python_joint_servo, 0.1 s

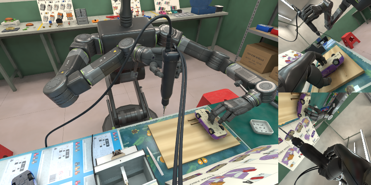R joints 92 22 -69 129 8 -76 -24, 528 29 1054, 99 -12 5, 12 99 -6, 35, tips 16 21 124, 22 71 125, 5 71 125, -12 71 122, -28 70 109. L joints 72 49 -53 61 134 -84 -87, 567 261 796, 3 -50 -87, 0 87 -50, 48, tips 15 -16 124, 24 -78 125, 6 -79 125, -10 -40 66, -22 -39 60. Torso joints 149. Base. Camera 907 -180 1312, -76 22 -61, 29 96 -2
right.servo_j([1.600, 0.388, -1.197, 2.253, 0.136, -1.332, -0.426])
right.gripper.move(0.035)
right.move_thumb(0.016, 0.021, 0.124)
right.move_index(0.022, 0.071, 0.125)
right.move_middle(0.005, 0.071, 0.125)
right.move_ring(-0.012, 0.071, 0.122)
right.move_little(-0.028, 0.070, 0.109)
left.servo_j([1.260, 0.857, -0.923, 1.072, 2.331, -1.474, -1.518])
left.gripper.move(0.048)
left.move_thumb(0.015, -0.016, 0.124)
left.move_index(0.024, -0.078, 0.125)
left.move_middle(0.006, -0.079, 0.125)
left.move_ring(-0.010, -0.040, 0.066)
left.move_little(-0.022, -0.039, 0.060)
torso.move(0.149)
base.move(0.000, 0.000, 0.000)

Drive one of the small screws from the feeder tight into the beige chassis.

right.servo_j([1.607, 0.244, -1.245, 2.176, 0.090, -1.333, -0.412])
right.gripper.move(0.020)
right.move_thumb(0.012, 0.057, 0.111)
right.move_index(0.020, 0.052, 0.120)
right.move_middle(0.004, 0.061, 0.122)
right.move_ring(-0.012, 0.066, 0.121)
right.move_little(-0.028, 0.066, 0.109)
left.servo_j([1.256, 0.854, -0.941, 1.071, 2.301, -1.464, -1.513])
left.gripper.move(0.033)
left.move_index(0.024, -0.078, 0.126)
left.move_middle(0.005, -0.061, 0.123)
left.move_little(-0.021, -0.039, 0.060)
torso.move(0.148)
